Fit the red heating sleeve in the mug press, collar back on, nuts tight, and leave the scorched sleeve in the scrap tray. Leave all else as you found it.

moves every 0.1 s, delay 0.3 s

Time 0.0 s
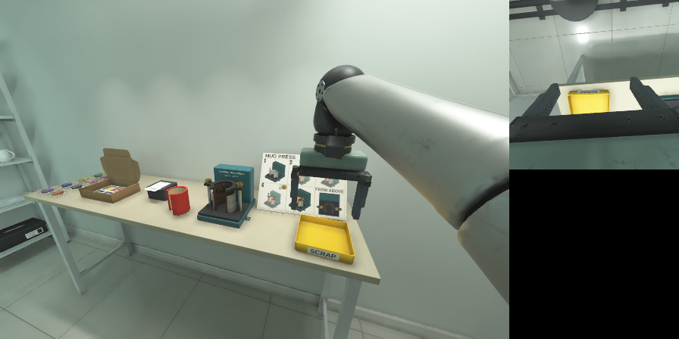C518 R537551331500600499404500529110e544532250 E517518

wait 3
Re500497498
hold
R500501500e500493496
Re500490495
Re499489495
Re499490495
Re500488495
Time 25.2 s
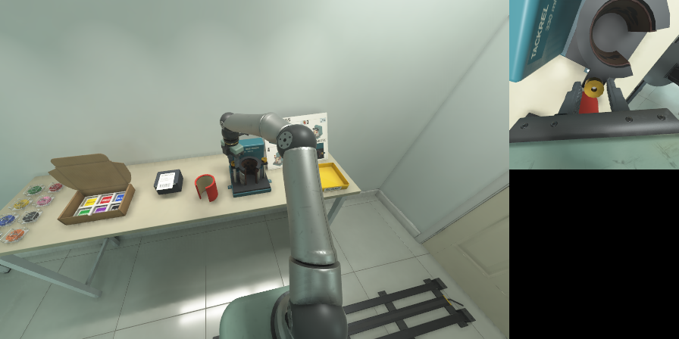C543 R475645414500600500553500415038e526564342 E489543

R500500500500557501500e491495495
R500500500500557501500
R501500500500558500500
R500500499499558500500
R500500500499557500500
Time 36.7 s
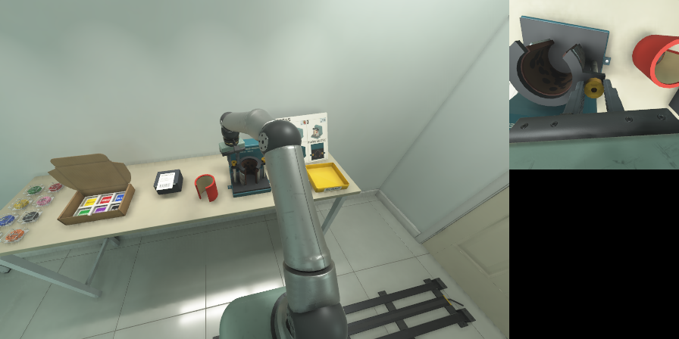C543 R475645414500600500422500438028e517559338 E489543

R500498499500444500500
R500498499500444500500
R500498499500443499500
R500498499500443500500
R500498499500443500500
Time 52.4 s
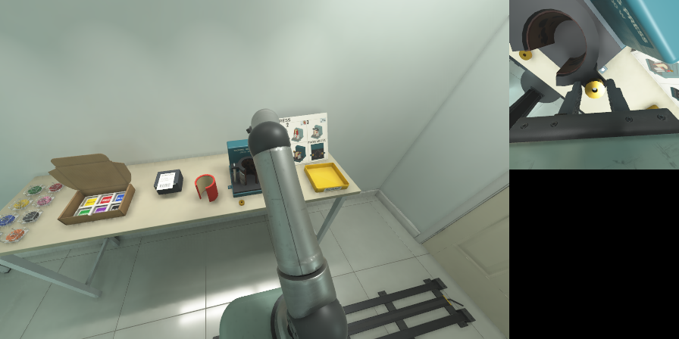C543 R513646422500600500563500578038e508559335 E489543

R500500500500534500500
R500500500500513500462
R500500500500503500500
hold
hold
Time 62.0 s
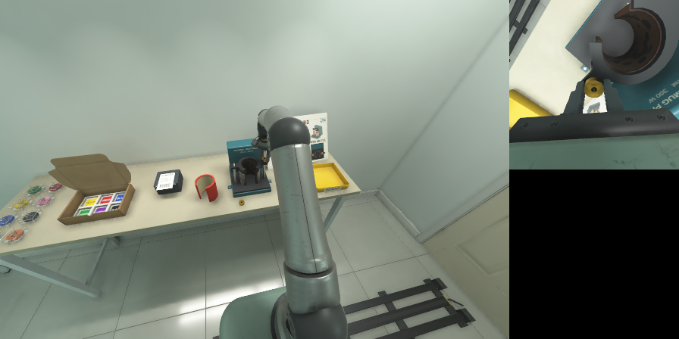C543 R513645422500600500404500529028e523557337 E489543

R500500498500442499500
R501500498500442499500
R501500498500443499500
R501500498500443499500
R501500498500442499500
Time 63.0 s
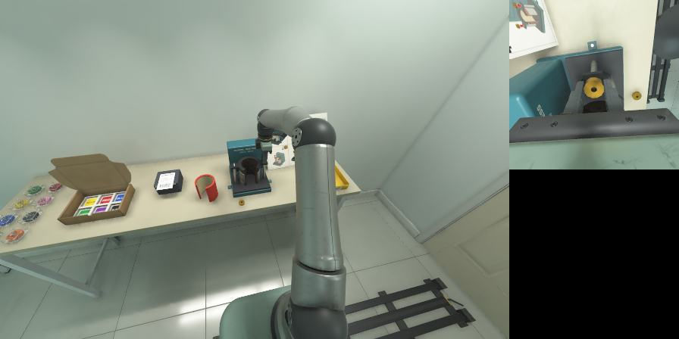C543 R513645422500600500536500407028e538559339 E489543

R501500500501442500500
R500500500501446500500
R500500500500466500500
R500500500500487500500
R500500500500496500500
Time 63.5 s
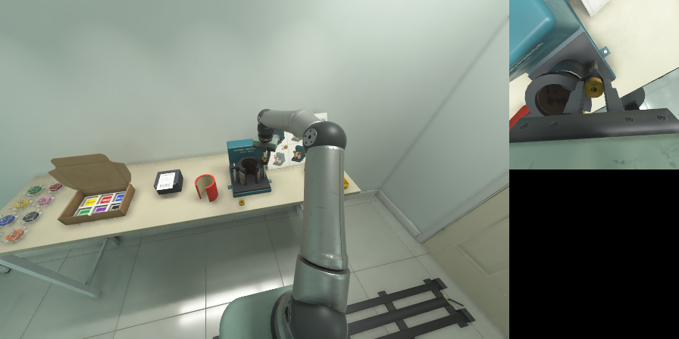C543 R513645422500600500600500490028e545562340 E489543

hold
hold
R500500500500500500510
hold
hold
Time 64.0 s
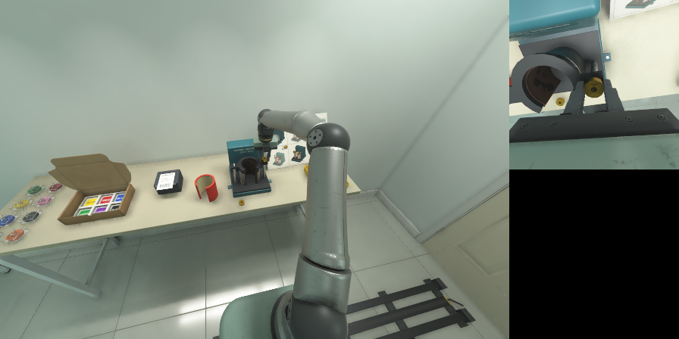C543 R513645422500600500599500512028e546562341 E489543

hold
R500500500500505500500
R500500500500525500500
R500500500500547500500
R499500500500556500500
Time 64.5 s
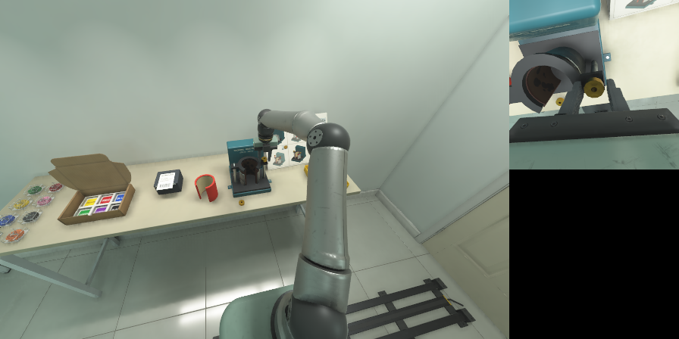C543 R513645422500600500600500509038e546562341 E489543

R500500500500557500500
R500499500500557500500
R500500500500558500500
R500500500500558500500
R500500500500557500500
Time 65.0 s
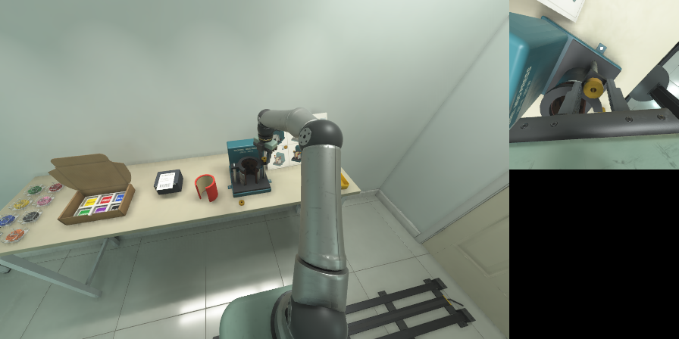C543 R513645422500600500560500420038e539559339 E489543

R500500500500557500500
R500500500500558501500
R500500500500558501500e490499499
R500500500500557500500
R500500500500557500500
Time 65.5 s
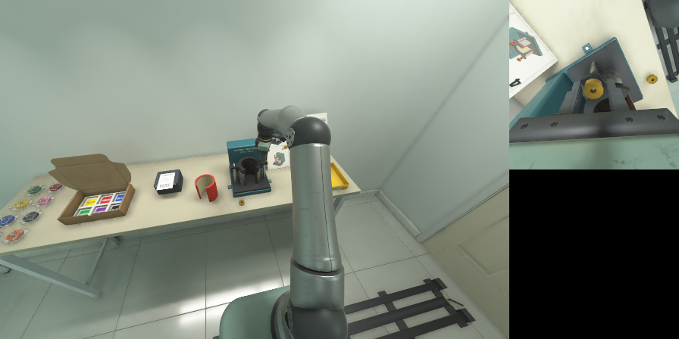C543 R513645422500600500454500411038e531557338 E489543

R500499500500558500500
R500500500499558501500
R500501500500558501500
R500500500500557500500
R500499500500557500500
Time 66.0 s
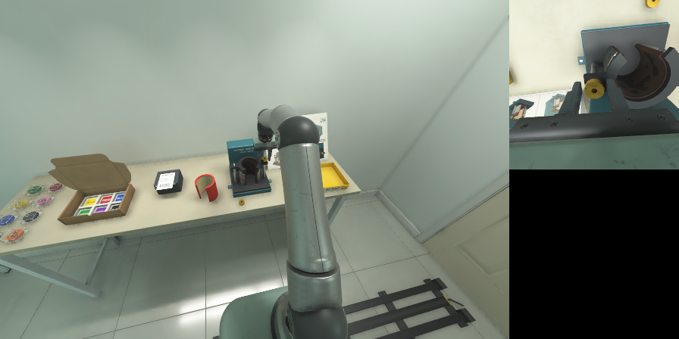C543 R513645422500600500400500502038e524556337 E489543

R500500500500558500500
R500501500500558500500
R500500500500557501500
R500500500500557501500
R500500500500558500500
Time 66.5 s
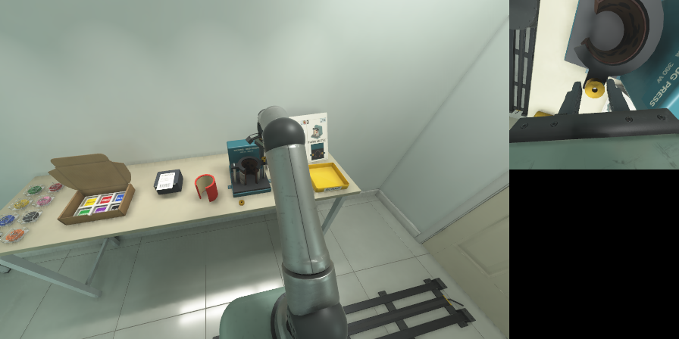C543 R513645422500600500458500591038e516557336 E489543

R500501500500558500500
R500501500500557500500
R500500500500557500500
R500499500500558500500
R500500500500554500500
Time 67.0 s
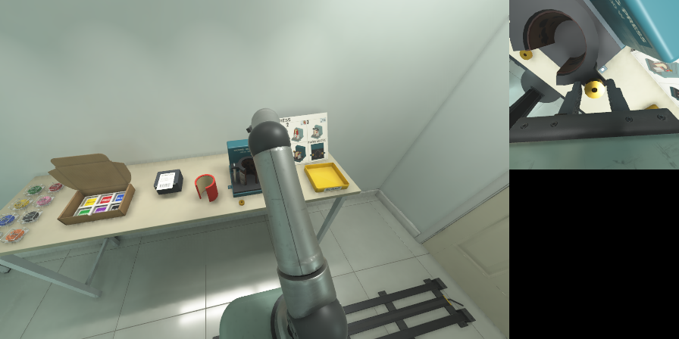C543 R513645422500600500563500578038e508559335 E489543

R500500500500534500500
R500500500500513500462
hold
hold
R500501500500500500500
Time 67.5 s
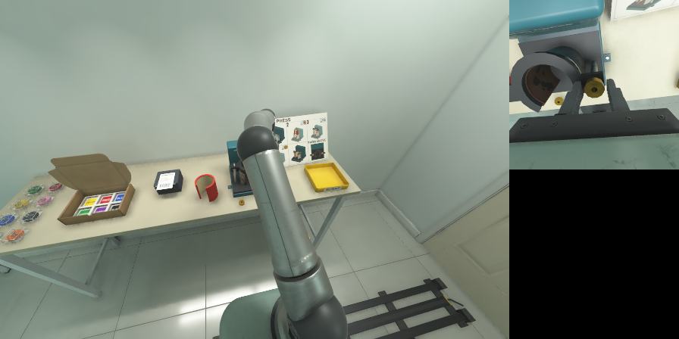C543 R513645422500600500599500513033e503561335 E489543

R500501500500496500500
R500500500500475500500
R500500500500453500500
R500500500500444500500
R500500500500442500500
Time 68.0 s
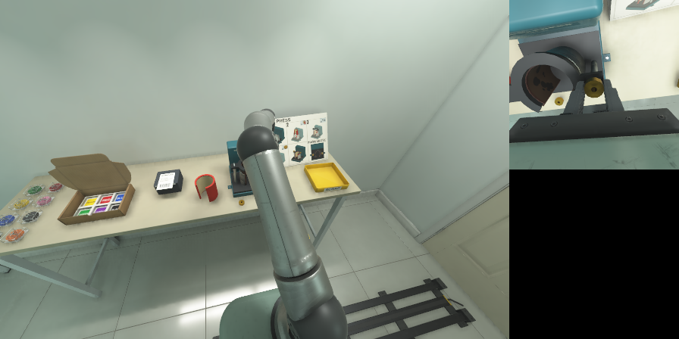C543 R513645422500600500596500529028e504561335 E489543

R500500500500442500500
R500500500500442500500
R500500499500443500500
R499500499500442500500
R499500499500442500500
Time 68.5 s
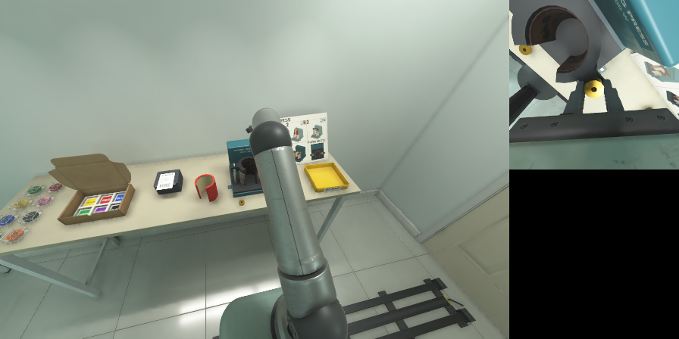C543 R513645422500600500517500598028e512558336 E489543

R499499499500442500500
R500499499500442500500
R500499498500443500500
R500499498500442500500
R500499498500442500500
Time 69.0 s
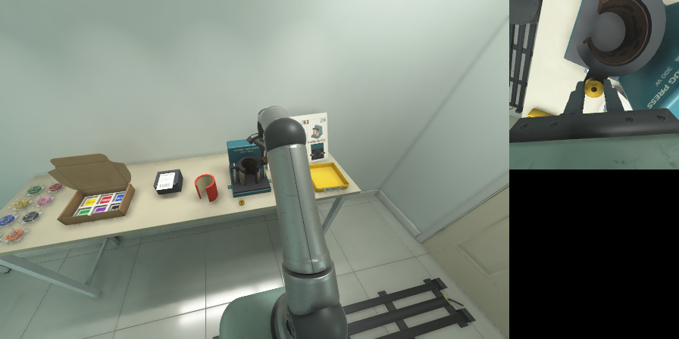C543 R513645422500600500419500558028e520557336 E489543

R500499498500442500500
R500499498500442500500
R500499498500443500500
R500499498500443499500
R501498498500442499500
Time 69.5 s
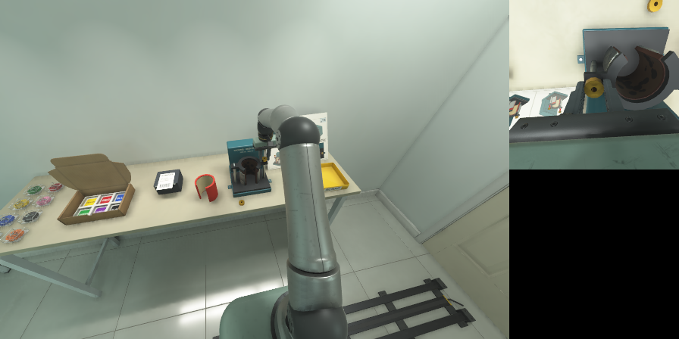C543 R513645422500600500412500452028e527557337 E489543

R501498498500442500500
R501498499500442500500
R501498499500442500500
R501498499501442500500
R501498499501442500500
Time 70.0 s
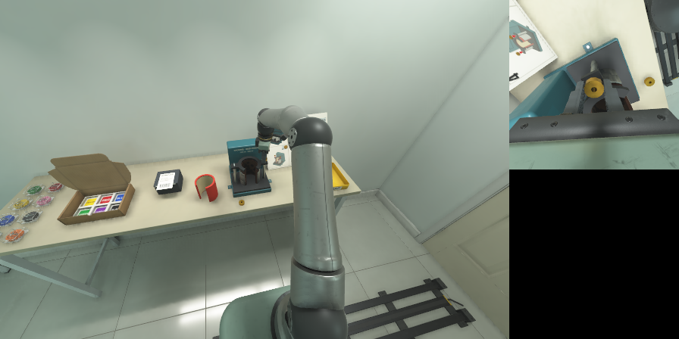C543 R513645422500600500504500400028e535558338 E489543

R501498499500443500500
R500498500500443500500
R500498500501442500500
R500498500501446500500
R500498500500464500500
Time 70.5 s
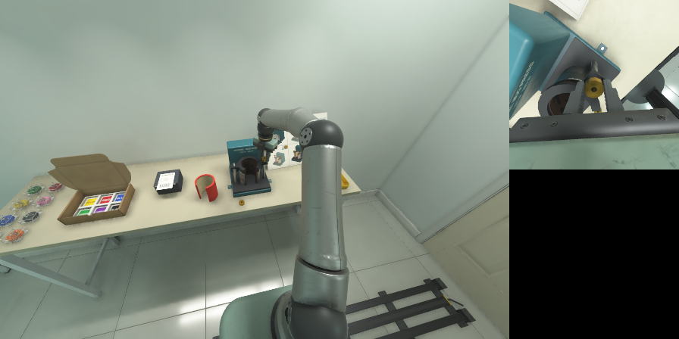C543 R513645422500600499592500460028e542561340 E489543

R500498500500483500500
R500500500500494500500
hold
R500500500500500500500
hold
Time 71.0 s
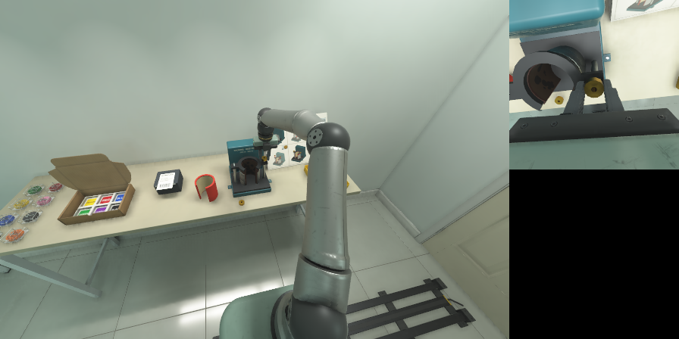C543 R513644422500600500598500517028e546562340 E489543

R500499499
R500490499
R500481499500502500500
R500478495500507500500
R501481490500514500500
R503494482500528500500
R504509474499540500500e502480482
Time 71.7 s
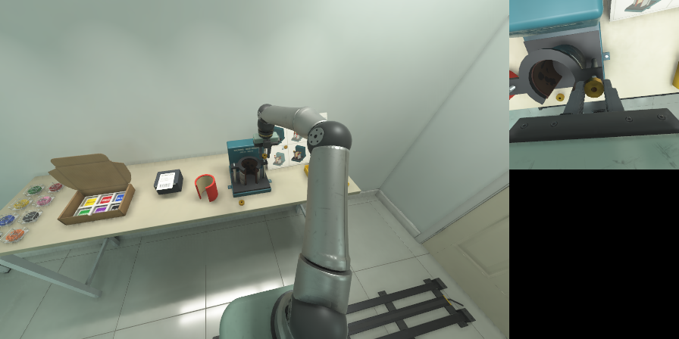C543 R513637421500600500599500513028e546559338 E489543

R504517468499548500500
R504520465500552500500
R503521464500553500500
R504522465500554500500
R505523467500554500500
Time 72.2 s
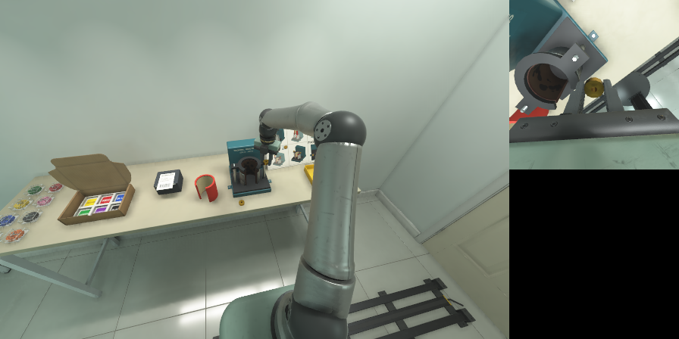C543 R515642406500600500580500440028e544548328 E489543

R503524469500554500500
R501531478499554501500
R499538489499554501500
R498544499500553500500
R496545504500551499500
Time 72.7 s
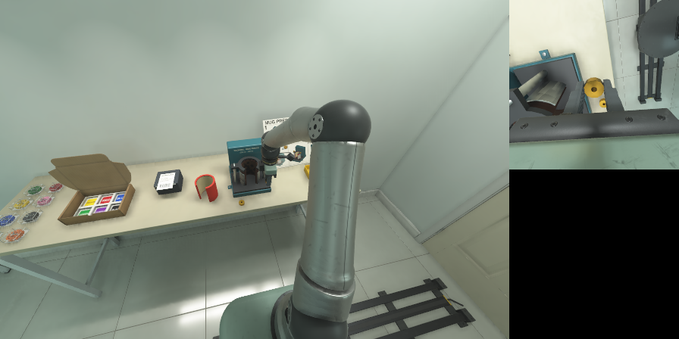C543 R517656389500600500487500401028e537541321 E489543

R496540505500543500500
R497531505500533500500
R499524502501520500500
R499521501501509500500
R500515500
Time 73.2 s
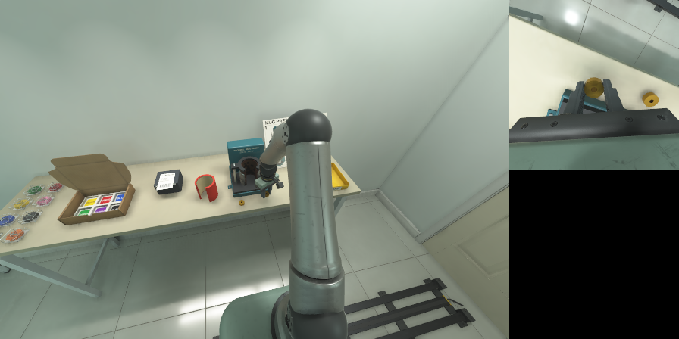C543 R515679390500600499416500446028e527551332 E489543

R500508500
R500503500
R500501500500500500517
R500501500
hold
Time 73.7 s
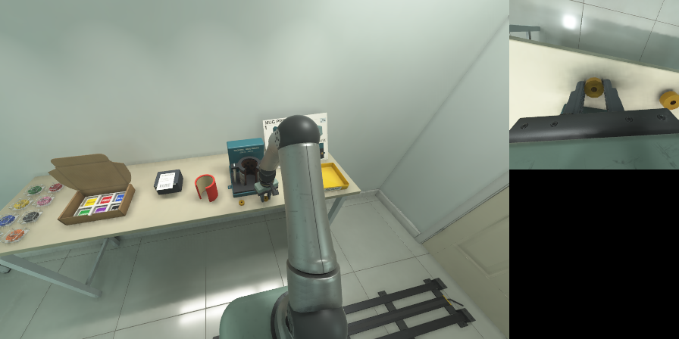C543 R515686390500600500412500453028e525555336 E489543

R500500500
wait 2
R500486500
R500469500
R499451501
R497439504500501500500
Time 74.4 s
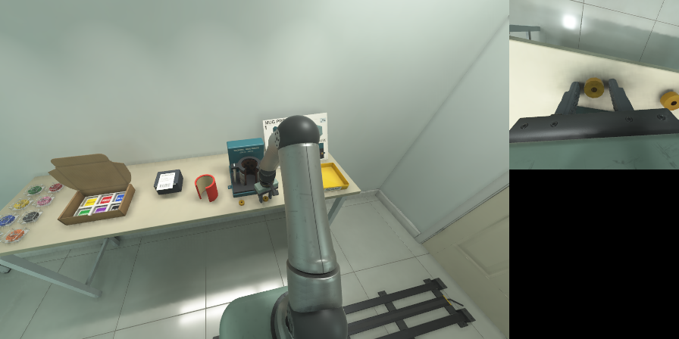C543 R515684390500600500412500453045e525554335 E489543

R492435511500504500500
R485439520499506500508
R477446530499508500500
R472452536500510500500
R470464540500512500500
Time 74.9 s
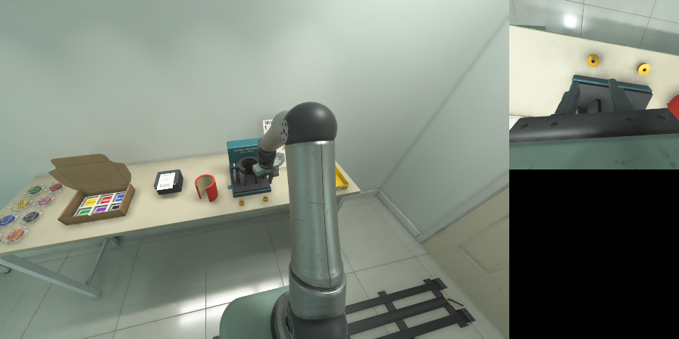C543 R511652395500600500409500458054e525542322 E489543

R470480540500512500500
R475501532500509500500
R483517522500506500500
R492526512
R497528504500501501500
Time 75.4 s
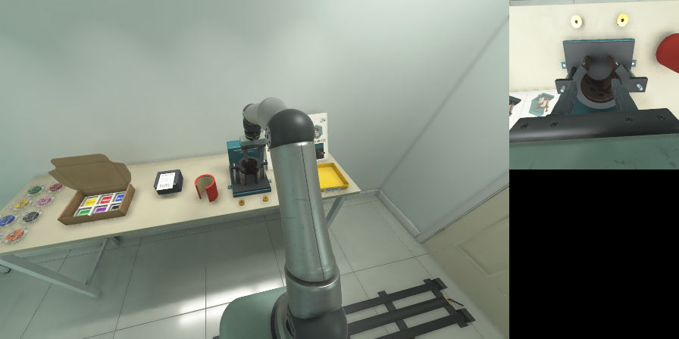C543 R496636415500600500403500476053e517551331 E489543

R499521500
R500513500
R500507500
R500502500501500500509
hold
